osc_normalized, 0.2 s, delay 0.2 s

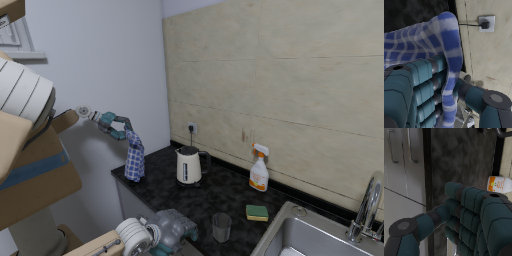R 332 -313 919, 76 0 -65, 65 -9 76, 0, tips 0 -9 177, 43 5 182, 14 5 182, -14 5 182, -43 5 182. L 564 275 1125, 70 -38 -61, 53 -30 79, 0, tips 0 14 176, 43 -8 182, 14 -8 182, -14 -8 182, -43 -8 182. Camera -59 -652 1515, 76 55 -34, 58 -81 -3

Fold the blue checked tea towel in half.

[-0.001, -0.001, 0.000, 0.000, 0.000, 0.000, 1.00, 0.000, -0.066, 0.032, 0.000, 0.029, 0.013, 0.000, 0.035, 0.013, 0.000, 0.035, 0.013, 0.000, 0.029, 0.013, 0.272, -0.034, 0.006, -0.023, -0.027, 0.056, 1.00, 0.000, -0.009, 0.002, 0.000, 0.007, 0.002, 0.000, 0.000, 0.000, 0.000, 0.000, 0.000, 0.000, 0.000, 0.000]
